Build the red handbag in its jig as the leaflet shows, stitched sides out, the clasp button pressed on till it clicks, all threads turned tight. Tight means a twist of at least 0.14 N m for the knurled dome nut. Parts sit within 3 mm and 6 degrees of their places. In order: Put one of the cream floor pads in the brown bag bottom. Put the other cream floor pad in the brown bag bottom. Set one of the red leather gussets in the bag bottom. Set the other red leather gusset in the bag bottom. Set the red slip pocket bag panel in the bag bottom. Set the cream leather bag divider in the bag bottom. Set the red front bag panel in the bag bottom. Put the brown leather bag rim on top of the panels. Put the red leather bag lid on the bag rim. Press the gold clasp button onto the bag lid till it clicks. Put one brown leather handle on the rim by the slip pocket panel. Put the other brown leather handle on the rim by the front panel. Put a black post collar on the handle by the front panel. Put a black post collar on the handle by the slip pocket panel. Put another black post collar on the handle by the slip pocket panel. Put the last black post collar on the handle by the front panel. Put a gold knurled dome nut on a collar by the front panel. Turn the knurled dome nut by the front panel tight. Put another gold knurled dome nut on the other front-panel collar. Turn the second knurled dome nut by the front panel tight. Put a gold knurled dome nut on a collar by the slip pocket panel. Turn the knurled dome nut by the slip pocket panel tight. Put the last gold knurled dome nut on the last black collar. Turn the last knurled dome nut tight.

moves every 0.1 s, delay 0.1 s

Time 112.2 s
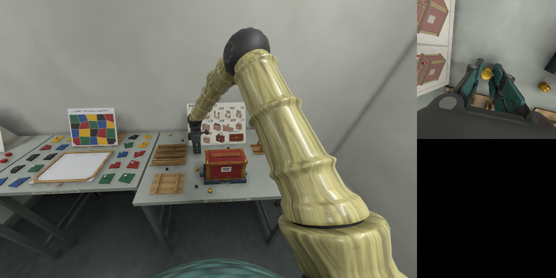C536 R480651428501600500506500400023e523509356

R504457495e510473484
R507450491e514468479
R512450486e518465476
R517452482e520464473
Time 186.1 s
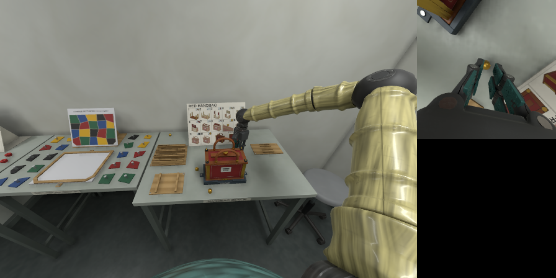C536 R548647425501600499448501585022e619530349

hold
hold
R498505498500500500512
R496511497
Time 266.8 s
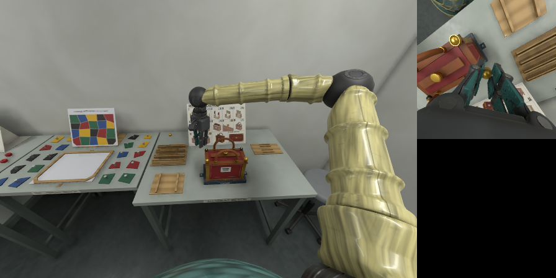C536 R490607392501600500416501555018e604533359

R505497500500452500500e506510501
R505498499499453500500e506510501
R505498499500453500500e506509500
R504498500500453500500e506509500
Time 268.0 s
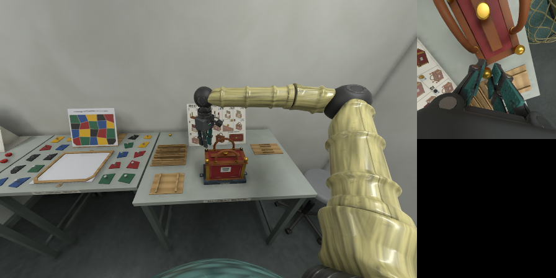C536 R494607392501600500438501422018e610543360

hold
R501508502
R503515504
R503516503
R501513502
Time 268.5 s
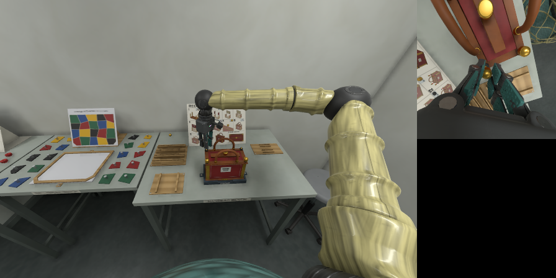C536 R495612393501600500438500422018e610544360

R500510500
R500506500500503499500
R500503500500521499500e499502501
R499501500501540500500
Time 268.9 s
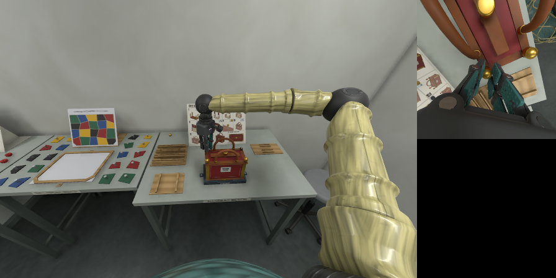C536 R495615393502600499433501426018e610545360

R499500500501548500500e500493498
R499500500500550500500
R499500500500551500500e499491498
R499500499501551500500e500493498
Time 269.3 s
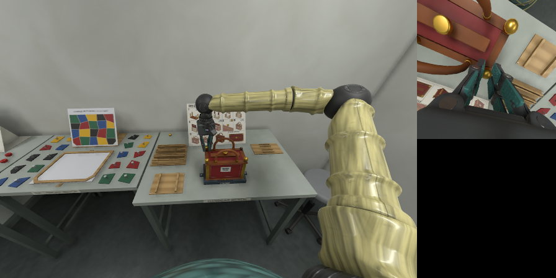C536 R495615393501600499401501488018e609543360

R499500500501550500500
R499500500500550500500e498492498
R499500500500551500500
R499500499500552500500e498491498
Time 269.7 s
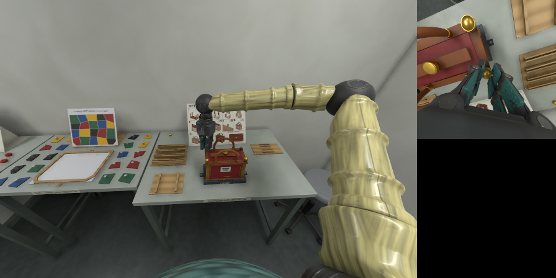C536 R495615393501600499427501568017e609537359

R499500499500552500500
R499500499500553500500e498491498
R499500499500553500500
R499500499500553500500e497490497
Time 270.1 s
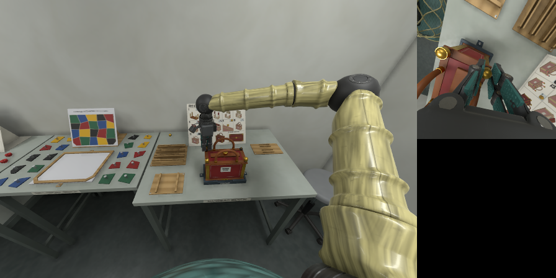C536 R495615393500600499497501600017e608533357

R499500499500553500500
R499500499500552500500e496489497
R499500499500552500500
R499500499500553500500e495488497
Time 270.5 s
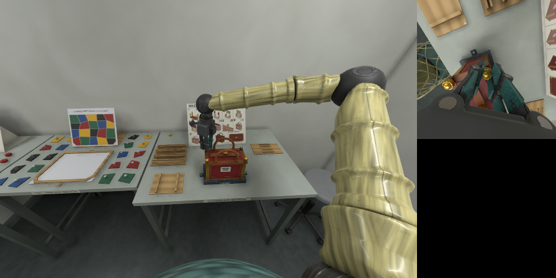C536 R495615393500600500562500579017e606529356

R499500499500553500500
R499500499500553500500e494486496
R499500499500553500500e493487497
R499500499500553500500e493486496
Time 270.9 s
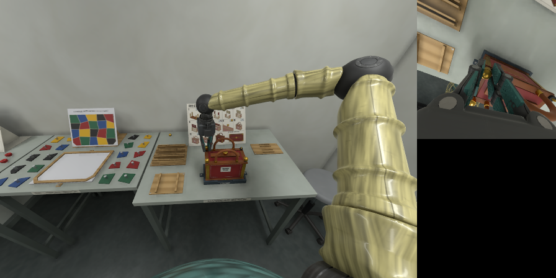C536 R496615393500600500600500510017e604523355

R499500499500553500500e492484495
R499500499500552500500e491484495
R499500499500552500500e490483495
R499499499500553500500e489482494
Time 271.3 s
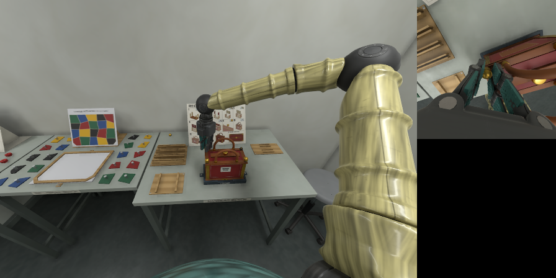C536 R496615393501600500570500429017e600515352

R499499499500553500500e488481493
R499499499500553500500e486480493
R499499499500539500500
R499499499500517500500
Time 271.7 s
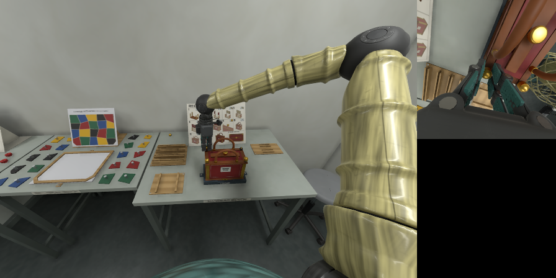C536 R496615393501600500510500400017e596508350

R499499499500504500500
hold
R499499499500499500510
R499499499500485500507e505508503
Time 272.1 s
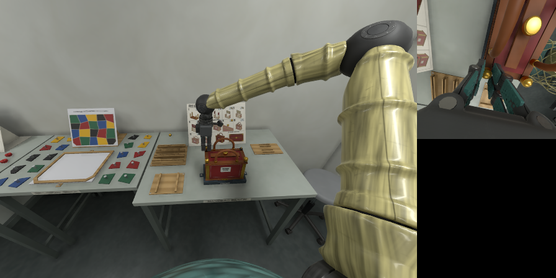C536 R496615393501600500501500400017e594506349

R499500500500464500500e510517506
R500501501500451500500e513521508
R501500500500447500500e513520507
R500500499500446500500e511519507
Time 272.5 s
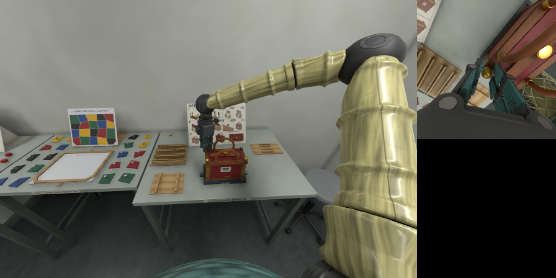C536 R495615393501600500562500422025e599514351

R499500499500446500500e509519507
R499500500500447500500e508518506
R500500500500448500500e507517505
R500500500500449500500e506516505
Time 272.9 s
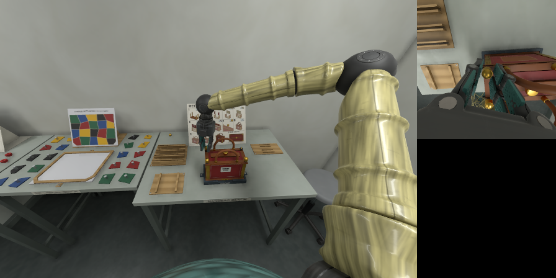C536 R495615393500600500598500481025e603520353

R500500500500449500500
R500500500500449500500e506514504
R499500499500449499500e505516505
R499500500500449500500
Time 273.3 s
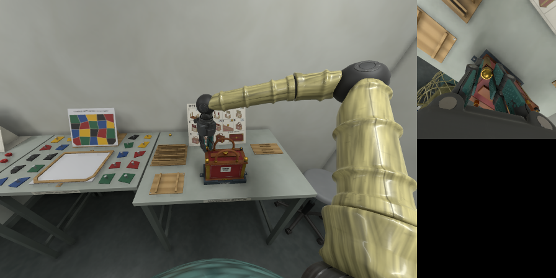C536 R495615393501600500578500563025e606528356

R500500500500449500500e504511503
R500500499500449500500e504513504
R500500499500449500500
R499500500500449500500e502511503
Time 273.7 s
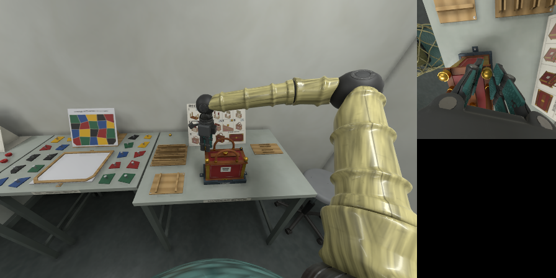C536 R495615393500600499521500598025e607532357

R499500500500449500500
R500500500500450500500e502511503
R500499500500450500500e503512503
R500500499500449500500
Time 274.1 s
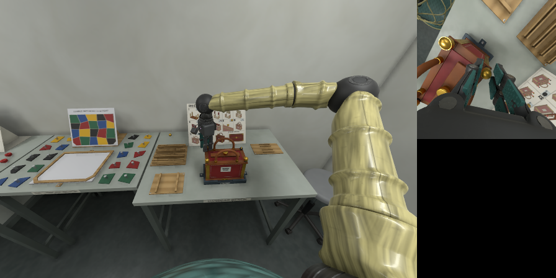C536 R495615393501600499440501580025e609537359

R500500500500449500500e501510503
R499500500500449500500
R500501500500449500500e500510503
R500500499500449500500
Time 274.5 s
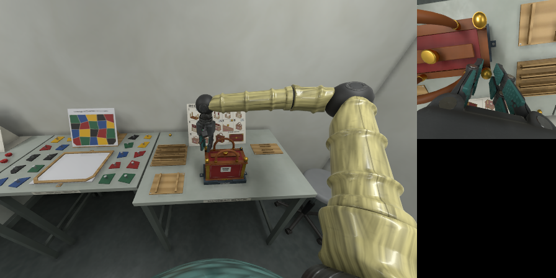C536 R495615393501600500401501515025e609541360

R500500499500449500500e501509502
R499499500500449500500
R499500500500449500500e501509502
R500500500500449500500
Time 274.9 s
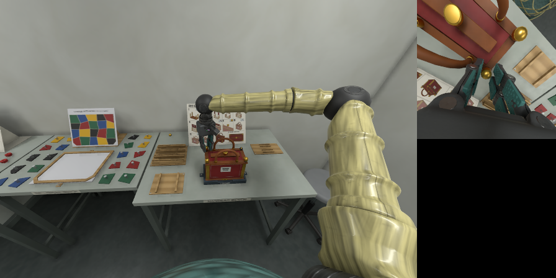C536 R495615393501600500419501442025e610545360

R500500499500461500500e502507501
R500499499500481500500
hold
hold
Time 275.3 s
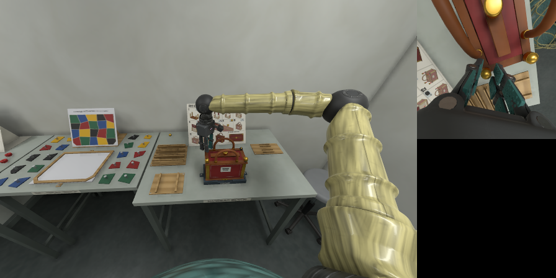C536 R496615393501600500445501417025e611547360

R499500500500521500475
R499500500500542500500e499494499
R499499500500551500500
R500499499500552500500e499492498
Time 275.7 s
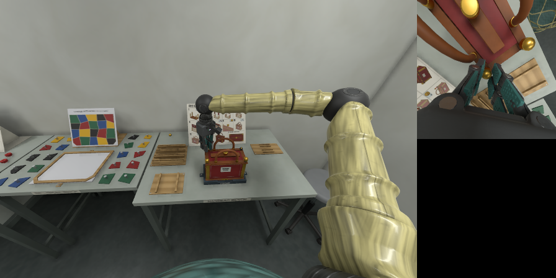C536 R496615393501600500416501445018e610545360

R500499499500552500500e498495499
R500499500500553500500
R499499500500553500500e498491498
R499499499500552499500
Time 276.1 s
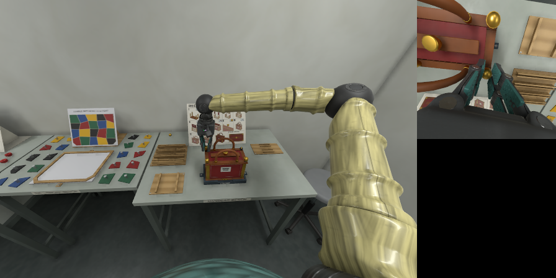C536 R496615393501600499405501531017e609541359

R499499499500552499500e499491498
R499499499500553500500
R500499499500553500500e498491498
R499499499500552499500
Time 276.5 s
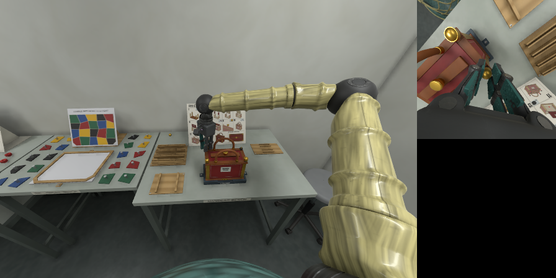C536 R495615393501600499447501585017e609537358

R499499500500552499500e497490498
R499499499500553500500
R499499499500553500500e497489497
R499499499500552500500
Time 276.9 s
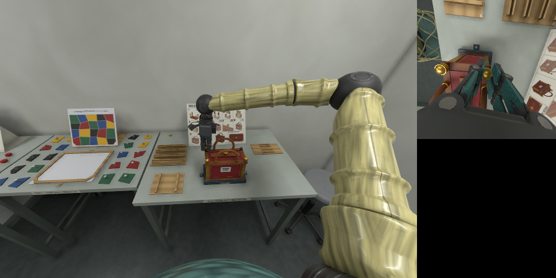C536 R495615393500600499523501597017e607533357

R499499500500552500500e496489497
R499499499500553499500
R499499499500553500500e495487496
R499499499500552500500e495487496
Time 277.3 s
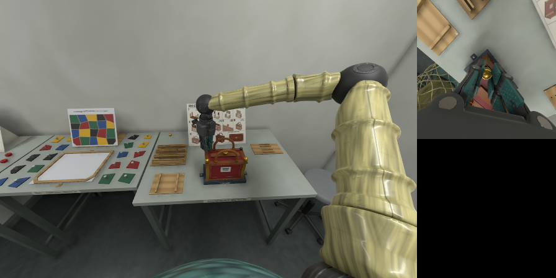C536 R495615393500600499586500552017e606527356

R499499500500552500500e494487496
R499499500501552500500e493485496
R499499500501553500500e492485496
R499499500500553500500
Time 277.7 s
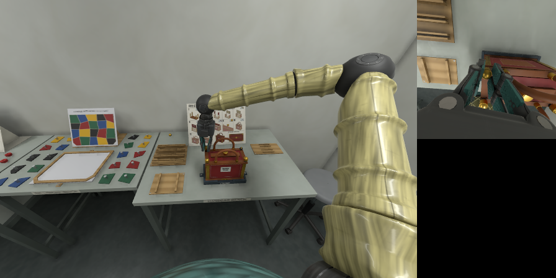C536 R496616393500600500594500466017e603520354

R499499500500552500500e490482494
R499499500500552500500e491483494
R499499500500553500500e489482494
R499499500500553500500e487481494
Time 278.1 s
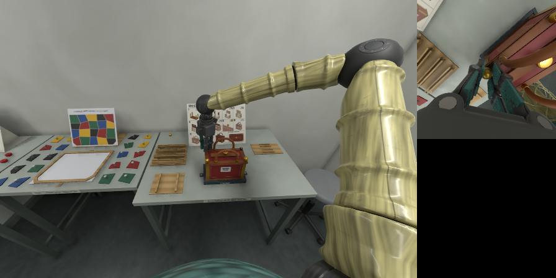C536 R496616393501600500541500409017e598512351

R499499499500554500500e486480493
R499499500500540500500
R499499500500518500500
hold
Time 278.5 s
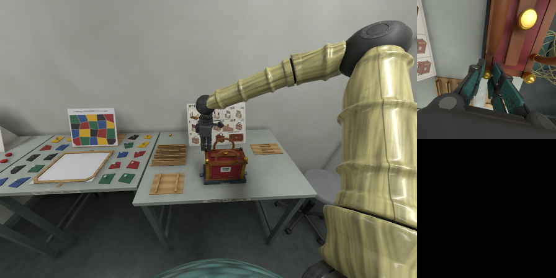C536 R496616393501600500487500401017e594506349

hold
R499499499500478500510e506510504
R499499499500456500507e512519507
R499499500500447500500e513522508
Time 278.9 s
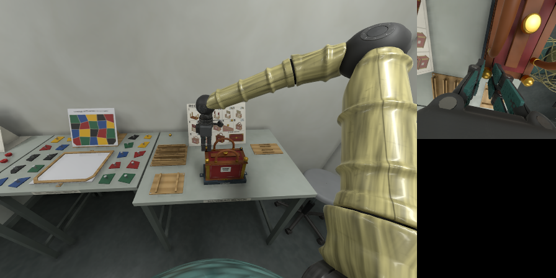C536 R496615393501600500508500400024e595507349

R500500500500446500500e512521508
R500500500500446500500e511520507
R500500499500447500500e511519506
R500500499500447500500e509518506
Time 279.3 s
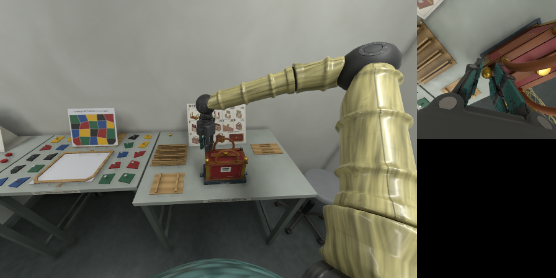C536 R495615393500600500578500437024e601516352

R500501500500447500500e507517506
R500501500500447499500e506515505
R499500500500447500500e506516505
R499499500500447500500e506516505
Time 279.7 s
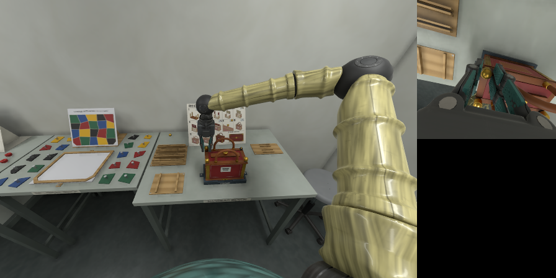C536 R495615393500600500598500522024e605525355

R500500499500447500500
R500501499500448500500e504512503
R499500500500449500500e504514504
R500500500500450499500
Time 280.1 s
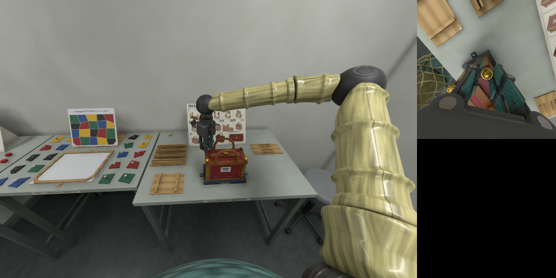C536 R495615393500600500561500579024e607529356

R500500500500450499500e504511503
R499499499500449500500
R500500500499449500500e503512503
R500500500500450500500
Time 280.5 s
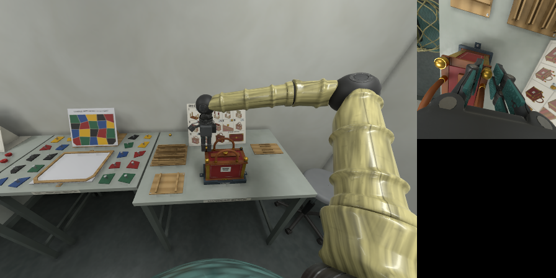C536 R495615393501600499489501599024e608534358

R500500500500450500500e503512503
R499500499500450500500
R500500500500450500500e501511503
R500500500500449500500
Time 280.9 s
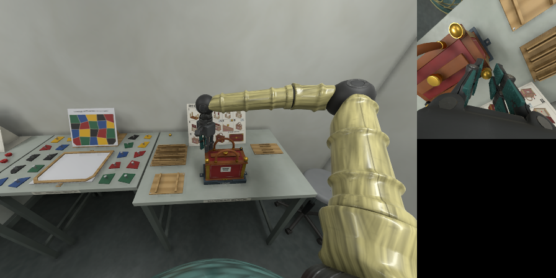C536 R495615393501600500424501564024e609538359

R500500500500449500500e502509502
R499499499500450500500
R499500499499450500500e501509502
R499500500500449500500
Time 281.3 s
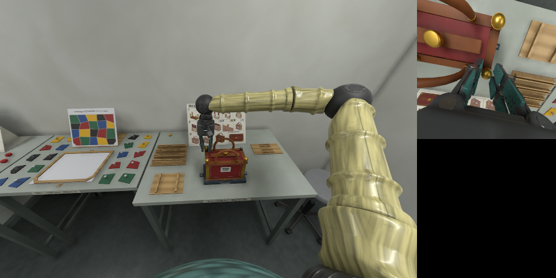C536 R495615393501600500400501493024e610542360

R500500500500449500500e501509502
R500500500500456500500
R500501500500475500500
hold
